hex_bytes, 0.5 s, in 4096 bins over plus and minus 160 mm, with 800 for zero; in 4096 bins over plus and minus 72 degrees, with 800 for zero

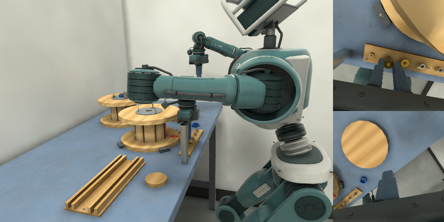R 170 205 1355, 0 100 0, 73 0 68, 0. L 65 369 896, -1 100 1, 32 0 95, 19. Base. Camera 424, -1 28 96, 100 5 0

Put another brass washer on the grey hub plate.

800800800800800800FFF942842490800800800FF3800800800
